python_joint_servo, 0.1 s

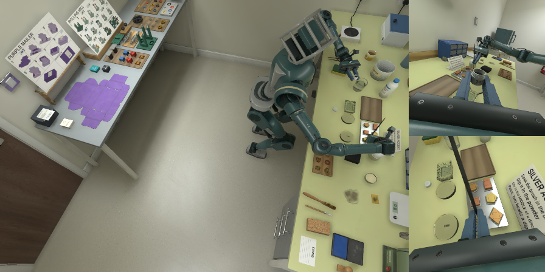R joints 74 48 -63 68 -63 86 108, 553 -239 880, 0 70 -71, 100 0 0, 5. L joints 88 75 -99 135 -137 -6 -142, 401 85 975, 43 -90 -6, -90 -43 0, 24. Torso joints 264. Base. Camera -57 -1132 2184, -22 42 -88, 94 32 -8
right.servo_j([1.288, 0.844, -1.107, 1.187, -1.094, 1.494, 1.881])
right.gripper.move(0.005)
left.servo_j([1.531, 1.304, -1.737, 2.357, -2.395, -0.100, -2.477])
left.gripper.move(0.024)
torso.move(0.264)
base.move(0.000, 0.000, 0.000)

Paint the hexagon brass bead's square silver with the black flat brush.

right.servo_j([1.275, 0.868, -1.104, 1.235, -1.092, 1.475, 1.896])
right.gripper.move(0.000)
left.gripper.move(0.000)
